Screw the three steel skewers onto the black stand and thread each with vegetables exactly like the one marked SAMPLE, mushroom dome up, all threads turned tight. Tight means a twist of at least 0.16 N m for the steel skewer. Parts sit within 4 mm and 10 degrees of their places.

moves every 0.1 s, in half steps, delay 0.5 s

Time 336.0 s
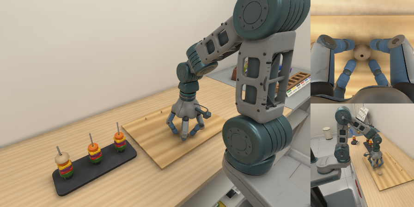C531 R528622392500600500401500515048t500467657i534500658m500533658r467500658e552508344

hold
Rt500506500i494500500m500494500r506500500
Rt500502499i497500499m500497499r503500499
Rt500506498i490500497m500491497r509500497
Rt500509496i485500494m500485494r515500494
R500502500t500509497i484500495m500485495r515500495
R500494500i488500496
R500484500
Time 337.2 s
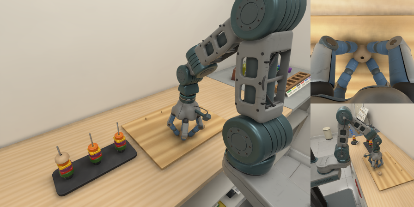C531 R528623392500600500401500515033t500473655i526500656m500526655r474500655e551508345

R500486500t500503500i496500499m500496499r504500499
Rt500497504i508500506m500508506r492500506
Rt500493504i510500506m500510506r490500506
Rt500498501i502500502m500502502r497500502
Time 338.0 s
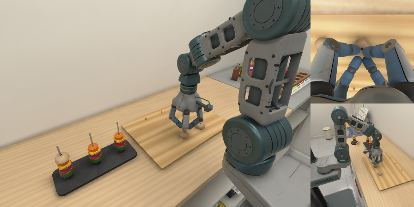C531 R528614392500600500401500515015t500480654i515500653m500514653r485500652e555507339

Ri505500500
R500502500r498500500
hold
hold
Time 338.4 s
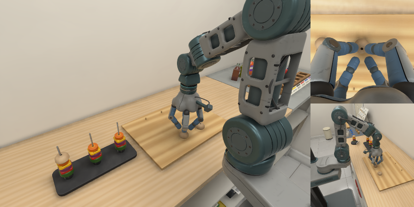C531 R528614392500600500401500515029t500474657i523500657m500523657r477500657e554507339

R500510500
R502524501
R500530500
R500530500
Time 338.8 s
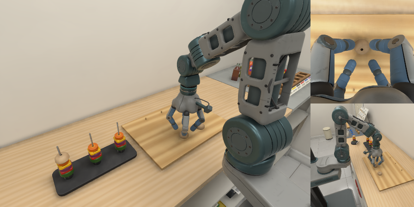C531 R528615392500600500401500515047t500467657i533500657m500533657r467500657e554507340

R500524500
R500518500
R500510500
hold
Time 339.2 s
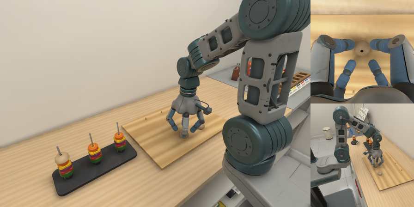C531 R528618392500600500401500515048t500467657i534500657m500534657r467500657e553508342

hold
hold
Rt500505500i495500500m500495500r505500500
Rt500501500i498500500m500498500r502500500
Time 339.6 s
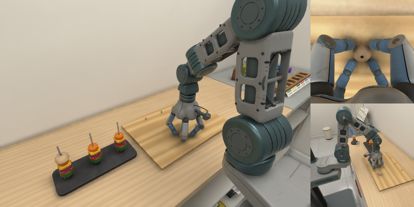C531 R528623392500600500401500515047t500467657i534500657m500533657r467500657e552508345

Rt500505498i492500497m500492497r508500497
Rt500509497i486500495m500486495r513500495
R500504500t500510496i485500494m500485494r515500494
R500494500i489500496m500489496r511500496
R500484500t500506498
R500470500
R500460500
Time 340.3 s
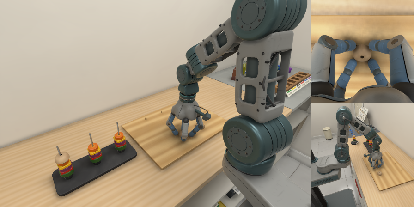C531 R528623392500600500401500515043t500469657i531500657m500531657r470500657e552508345

R500464500
R500474500
R500486500
hold
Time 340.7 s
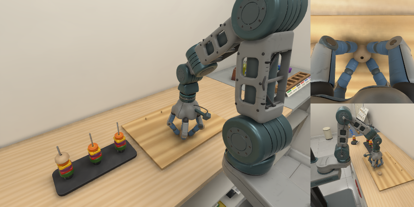C531 R528622392500600500401500515033t500473655i526500655m500525655r474500655e552508344

hold
hold
R487494495
R470484489
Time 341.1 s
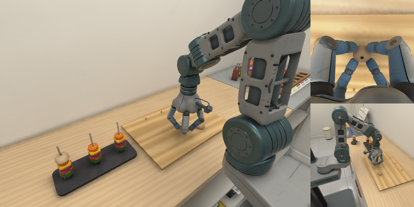C531 R528614392500600500401500515033t500473656i526500655m500525655r474500655e554507340

R446470478
R426460469
R413452464
R408450462
